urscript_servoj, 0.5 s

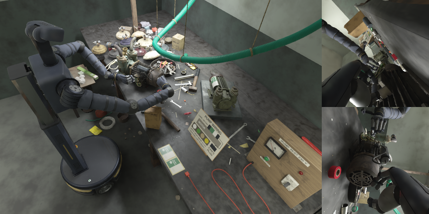R joints 57 19 -47 36 129 -61 -155, 737 -103 894, 74 50 -46, -43 87 24, 26, tips 15 26 125, 24 67 125, 6 67 126, -10 41 66, -21 39 59. L joints 65 45 -115 97 -84 -43 64, 580 104 861, 99 -12 -2, 12 99 0, 0, tips 16 -39 106, 19 -52 108, 7 -45 63, -10 -43 56, -22 -42 51. Torso joints 691. Base. Camera 34 -1117 1932, 37 57 -73, 83 -55 0
servoj([0.9958, 0.3327, -0.8188, 0.6291, 2.2438, -1.0608, -2.6970]) # right
rq_move(186) # right
set_thumb([0.015, 0.026, 0.125]) # right
set_index([0.024, 0.067, 0.125]) # right
set_middle([0.006, 0.067, 0.126]) # right
set_ring([-0.010, 0.041, 0.066]) # right
set_little([-0.021, 0.039, 0.059]) # right
servoj([1.1284, 0.7783, -2.0091, 1.6926, -1.4682, -0.7418, 1.1173]) # left
rq_move(255) # left
set_thumb([0.016, -0.039, 0.106]) # left
set_index([0.019, -0.052, 0.108]) # left
set_middle([0.007, -0.045, 0.063]) # left
set_ring([-0.010, -0.043, 0.056]) # left
set_little([-0.022, -0.042, 0.051]) # left
set_torso([0.691])
set_base([0.000, 0.000, 0.0000])

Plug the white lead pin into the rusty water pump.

servoj([0.9996, 0.3282, -0.8188, 0.6182, 2.2440, -1.0644, -2.7002]) # right
set_thumb([0.015, 0.027, 0.125]) # right
servoj([1.1157, 0.7694, -2.0136, 1.6692, -1.4833, -0.7483, 1.1352]) # left
set_thumb([0.019, -0.055, 0.096]) # left
set_index([0.022, -0.037, 0.097]) # left
set_little([-0.021, -0.042, 0.051]) # left
set_base([0.000, 0.000, -0.0002])
